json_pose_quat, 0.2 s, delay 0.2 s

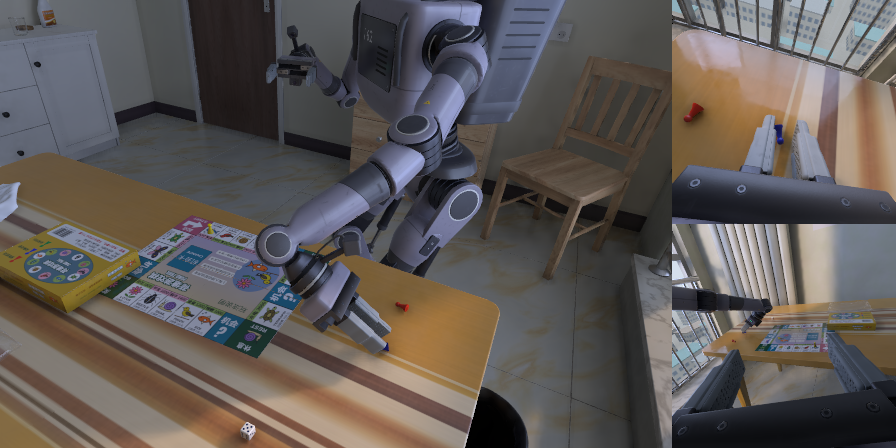R 352 -69 247, 41 91 -7, 91 -41 1, 94. L 370 637 30, -64 49 -59, 61 79 0, 22. Camera 588 1043 518, -28 -80 -53, -95 30 4
{"right": {"position": [0.352, -0.069, 0.247], "rotation": [0.367, -0.611, -0.402, -0.575], "gripper": 0.094}, "left": {"position": [0.370, 0.637, 0.030], "rotation": [0.428, -0.286, -0.844, -0.147], "gripper": 0.022}}

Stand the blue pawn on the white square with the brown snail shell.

{"left": {"position": [0.370, 0.637, 0.020], "rotation": [0.428, -0.285, -0.845, -0.148]}}
